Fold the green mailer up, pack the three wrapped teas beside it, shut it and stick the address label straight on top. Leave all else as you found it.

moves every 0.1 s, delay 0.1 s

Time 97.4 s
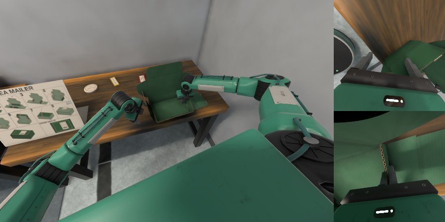C552 R527663401496598517597500525002e605580344 L463642357516591538528459587106e392618272 E476552

L516505488500481504500
L520505493502483504500
L524504500505485504500
L527502506507487504500
L527501511509488505500
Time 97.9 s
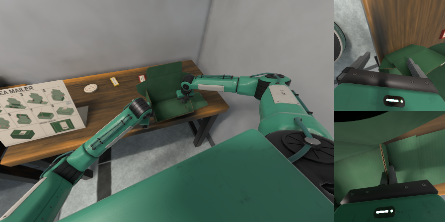C552 R527663401496598517597500525002e604579345 L472644354497590544502456590110e403622275 E476552

L526500514511490508500e529498515
L523500515512493510485e526495516
L516500514508497507500
L508500512503500503482
L503499512
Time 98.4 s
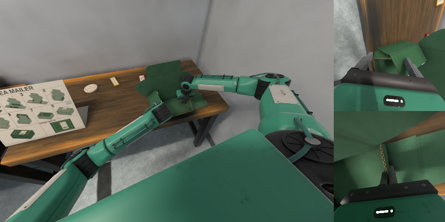C552 R526663401496598517597500525002e604579345 L483644360479579557496441580088e417622281 E476552

L502499512499501500492
L502499512
L503500511498502499493
L507506509493502498500
L511512507488503496494
